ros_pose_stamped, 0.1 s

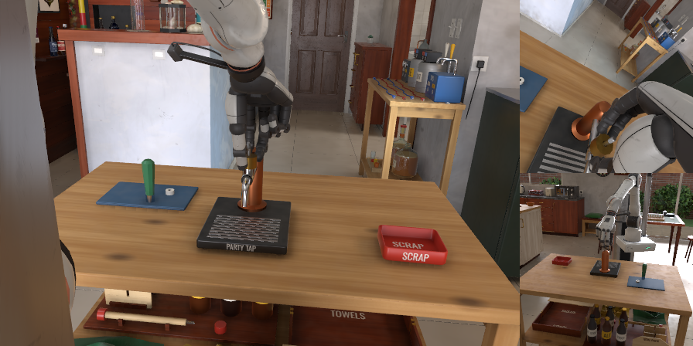R 538 -359 176, -1 1 -100, 80 -60 -1, 39, tips 22 36 177, 34 96 178, 8 97 178, -14 57 94, -31 55 84. Camera -264 -118 443, 89 -30 -34, -31 -95 3
pose: {position: {x: 0.5382, y: -0.3590, z: 0.1759}, orientation: {x: -0.894, y: -0.448, z: 0.001, w: 0.004}}
gripper: {position: 0.0394}
thumb: {thumb_x: 0.0217, thumb_y: 0.0358, thumb_z: 0.1768}
index: {index_x: 0.0337, index_y: 0.0964, index_z: 0.1780}
middle: {middle_x: 0.0084, middle_y: 0.0967, middle_z: 0.1775}
ring: {ring_x: -0.0143, ring_y: 0.0572, ring_z: 0.0939}
little: {little_x: -0.0307, little_y: 0.0552, little_z: 0.0845}

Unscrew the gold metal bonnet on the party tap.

pose: {position: {x: 0.5392, y: -0.3584, z: 0.1767}, orientation: {x: -0.929, y: -0.371, z: 0.001, w: 0.000}}
gripper: {position: 0.0397}
thumb: {thumb_x: 0.0221, thumb_y: 0.0354, thumb_z: 0.1768}
index: {index_x: 0.0337, index_y: 0.0967, index_z: 0.1785}
ring: {ring_x: -0.0144, ring_y: 0.0573, ring_z: 0.0936}
little: {little_x: -0.0303, little_y: 0.0553, little_z: 0.0844}
